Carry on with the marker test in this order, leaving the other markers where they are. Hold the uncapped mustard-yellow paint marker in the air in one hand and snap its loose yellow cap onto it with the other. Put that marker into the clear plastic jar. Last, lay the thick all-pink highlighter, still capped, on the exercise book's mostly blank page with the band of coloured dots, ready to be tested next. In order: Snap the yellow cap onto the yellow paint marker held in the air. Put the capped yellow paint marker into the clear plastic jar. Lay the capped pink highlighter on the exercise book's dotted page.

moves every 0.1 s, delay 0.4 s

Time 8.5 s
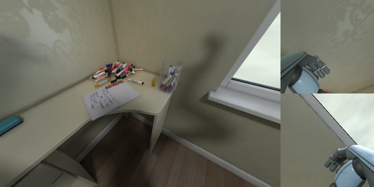C541 R570474315428511568567487573108t516523626i525655627m507655627r489656622l472656603e626530244 L412473304570515570569462439108t516477626i525345627m507345627r489344622l472344603e379516220

hold
Li499500500m500502500
Li497500500m499522502r500512503l500503502
Li494500500m498556491r499548501l502530515
Li493500500m500572471r500579477l507571508
Lm502558455r501574450l509586472
Li497500500r502541453l504558448
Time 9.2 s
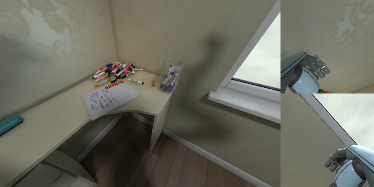C541 R570474315428511568567487573108t516523626i525655627m507655627r489656622l472656603e626530244 L412473304570515570569462439108t516477626i524345627m506347627r489344623l472344603e379516220

Lr501511478l502521458
R500500500 Lt500500499m500503495r501501497l500502480
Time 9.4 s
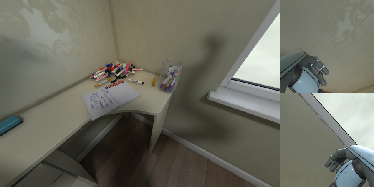C541 R570474315428511568567487573108t516523626i525655627m507655627r489656622l472656603e626530244 L412473304570515570569462439095t516477626i520345627m504387624r488378625l473364615e379516220

Lt500501499m500501498r501501497l501501493
Lt500501500r500500496l501500496
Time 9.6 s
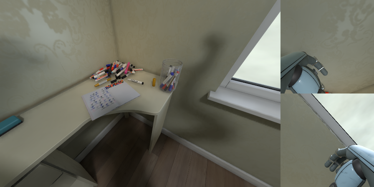C541 R570474315428511568567487573108t516523626i525655627m507655627r489656622l472656603e626530244 L412473304570515570569462439076t516478627i517345627m507426592r489432588l479431597e379516220

Ri499500500m500494501r500499500 Lt500503499r500500496l501500498
Ri496500500m499470500r499485504l500493505 Lr500500497l501500499
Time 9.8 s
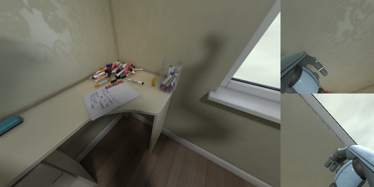C541 R570474315428511568567487573108t516523626i525655627m507655627r489656622l472656603e626530244 L412473304570515570569462439073t516477627i516345627m507430583r490436577l479439569e379516220

Ri493500500m499432482r499436494l503458517
Ri493500500m500430464r501415465l508420500 Lt500501500
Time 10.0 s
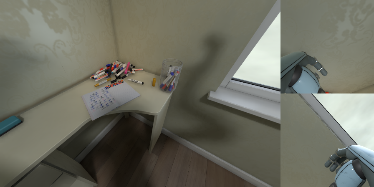C541 R570474315428511568567487573108t516523626i525655627m507655627r489656622l472656603e626530243 L412473304570515570569462439071t516475627i516345627m507431582r490437575l479439564e379516220

Ri497500500m500454460r503433448l508418460
Ri498500500m501481474r502472463l503451447
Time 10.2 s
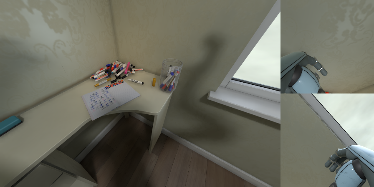C541 R570474315428511568567487573108t516523626i524655627m506651628r489655623l472656603e626530244 L412473304570515570569462439073t516477626i516345627m507431582r490436573l479439563e379516220

Ri499500500m501493489r501494486l502487465
Rm501496494r501499497
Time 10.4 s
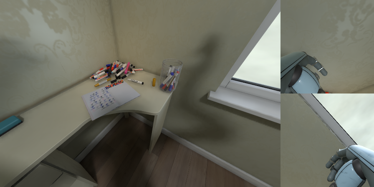C541 R570474315428511568567487573089t516523626i520655627m506602619r487610623l474627617e626530243 L412473304570515570569462439071t516476627i516345627m507431582r491437572l479439563e379516220

Rr500499497l501500497
R498502502501499499500t500507501i500490500r500500494l501501495 L501501501t500493500i500510500
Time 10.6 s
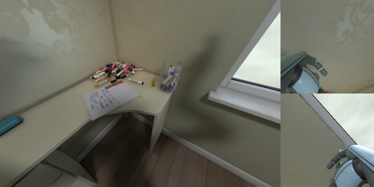C541 R570474315428511568567487573076t516522627i517655627m506574590r490566583l479563588e626530243 L412473304570515570569462439073t516477627i516345627m507431582r491437572l479439563e379516220

R494507508502498497500t500512500i500487500 L501504504500500501500t500491502i500512500
R489514517504496495500i500488500r500500497 L502509508499501503500t500489500i500512500
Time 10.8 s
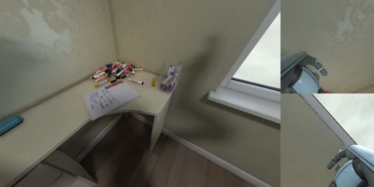C541 R570474315428511568567487573073t516523627i517655627m507570584r490563578l479560568e626530244 L412473304570515570569462439073t516477627i516345627m507431582r491437572l479439563e379516220

R482522526506494492500t500510500i500488500 L503515512498501504500t500490500i500512500
R477527531508493490500t500509500i500488500 L504519516498501504500t500489500i500512500
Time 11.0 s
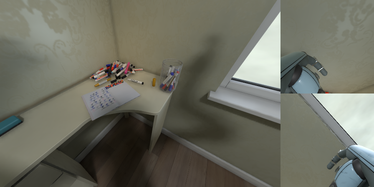C541 R570474315428511568567487573072t516523627i516655627m507569582r490563576l479560566e626530244 L412473304570515570569462439072t516477627i516345627m507431582r491437572l479439563e379516220

R475529533508492489500t500507501i500488500 L504522519498501505500i500512500
R475530534508491488500i500488500 L504525521497501506500i500512500
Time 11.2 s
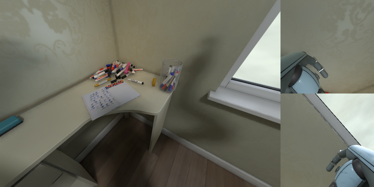C541 R568476317427512567565484574058t516532627i517644627m507569581r490563572l479561563e626531243 L412474305570516570570463439061t516470628i516355627m507431582r491437572l479439563e379516220

R475531534508491488500i500488500 L504526522497501506500t500495498i500512500
R475532534507491487500t500504498i500488500 L505525522497502506500t500495499i500512500
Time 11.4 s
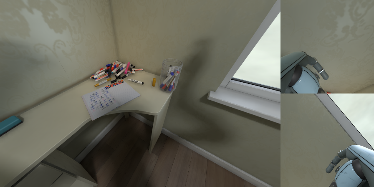C541 R563482324424514564560475576049t516537627i517637627m507569581r491563572l479561563e626534242 L413478308570520569570464439050t516464628i516363627m507431582r491437572l479439563e379517221

R475532534506492486500t500506500i500495500 L505525522497502506500t500489500i500505500
R475531533505492485500t500511500i500496500e496499523 L505525522498501506500t500488500i500505500
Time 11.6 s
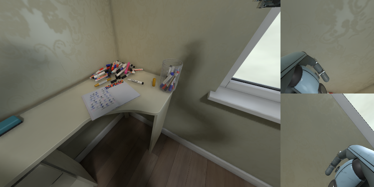C541 R557488331422517560553466578042t516540630i517629627m507569581r491563572l479561563e627536242 L414484312570524568571466439043t516460628i516370627m507431582r491437572l479439563e378518222

R476531532504492484500t500512500e493512530 L505526522498501506500t499488499i500504500e499502504
R476530531504493484500t500512499e492518533 L504526522497501506500t499488499e500509519
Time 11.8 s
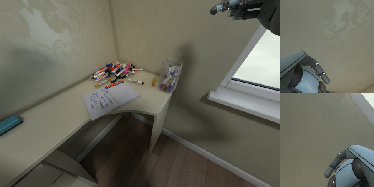C541 R552495338420521556543457579037t516542628i517621627m507569581r491563572l479561563e626537243 L414490317569529566572468439036t516457628i516378627m507431582r491437572l479439563e378519223

R477528529503494483500t499512499e490509531 L505525521497501507500t499499500i500502500
R478528528501495482500t499500500i500497500m500499499r500500499l501500499e491498526 L505526522497502506500t499499500i500504500m500502497r500500497l501500497
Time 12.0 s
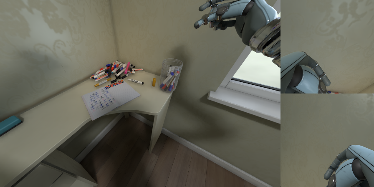C541 R546503345419528552533449579032t516545628i517617627m507569581r491563572l479561563e626536247 L416495322568534565573470438028t517450628i516382627m507431582r491437572l479439563e378519224

R480525525501495482500t499502500i500499500m500499500r500500499l501500500e491492524 L505525521498502506500i500501500m500501500r500500499l501500500
R481524522500496482500t499502500i500499500e491486522 L504526521498501506500t499496500i500502500m500501498r500500498l501500499e500509511
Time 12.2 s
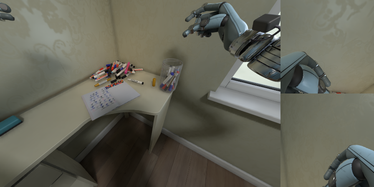C541 R541510352420536548522443579024t517553628i517616627m507570582r491563572l479561563e624539253 L416501327567538564574472438019t517443628i516385627m507430582r491437572l479439563e378520226

R483523521498498482500t499504500i500499500m500499497r500500497l500500498e491481521 L504527523497501506500m501501496r500500497l500500498e504514522
R485518517498499482500t499502500i500501500m500499500r499500500l500500501 L505523521497501506500r500500496l500500497
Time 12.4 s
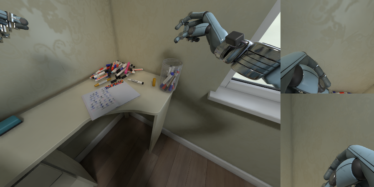C541 R536517358423545545511440579017t517559627i517616627m507570582r491563572l480561563e622541259 L418508332566543562574475438017t517442627i516386627m507430582r491437572l479439563e378523231

R487519515497500482500t499500500i500499500m500499500l500500501 L505526522497501506500t499499499i500498500m500501501r500500502l500500502
R489517514497501482500t499501500i500498500m500499497r500500498l501500499 L505526522498501506500t499497499m500501501
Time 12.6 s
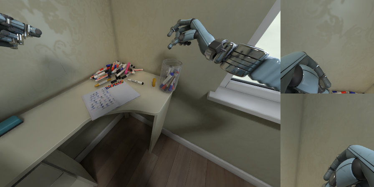C541 R532523364428555542499439579018t517558628i517614627m507570582r491563571l480561562e620539265 L419514337565547560575477438016t517442628i516388627m507430582r491437571l480439561e379525235

R491515511496502482500i500498500m500499496r500500496l501500496 L505525522498501506500t499496499l501500503
R491514509495502482500 L505525522498501506500t499499500i500502500m500501499r499500500l501500500
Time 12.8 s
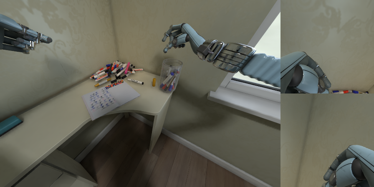C541 R528528368435565540490440580016t517560628i517614627m507570581r491563570l479561561e618536270 L419519341563551558575479437014t517440628i516389627m507430581r491437569l479439560e379528239

R491513507495502482500t499500499i499502500m501499501r500500502l501500503 L505526522497501507500t499498500i500499500m500501500r499500500l501500500
R492513505495503482500t499500500i500500499m501499499r500501502l501500502 L505526522497501506500i500499500
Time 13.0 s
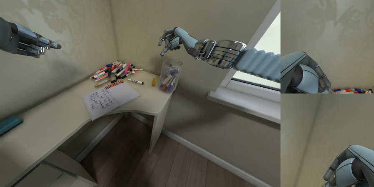C541 R525533371445574539482444581016t517559628i517614627m507570582r490563571l479561562e616531274 L420525346561556557575481437014t517440627i516388627m507430581r491437570l479439561e381531244

R493512504494504483500t499501500i500499500m501499497r500501499l501500500 L505525521498501506500i500499500
R493512504494504483500t499504499i500502500m500499501r500500501l501500501 L505526521498501506500
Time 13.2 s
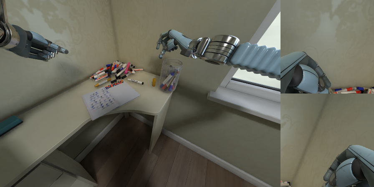C541 R524537373456582537476450583015t517560628i517612627m506570580r491563568l479561559e613529278 L421531351559559555576484437012t517437627i516387627m507430582r491437572l479439562e382534249

R493512504495504483500t499503499 L505526522498502506500
R493513504495504483500 L506526522498502506500e510508516
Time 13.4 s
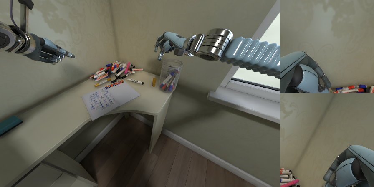C541 R523541375468588534471456585016t517559627i516613627m507570581r491562570l479561561e611528282 L422537356556564553576486436012t517438627i516387627m506430581r490437572l479439562e384537253

R493512504494504483500 L505525522497501506500
R493512504494504483500 L505525521497501506500
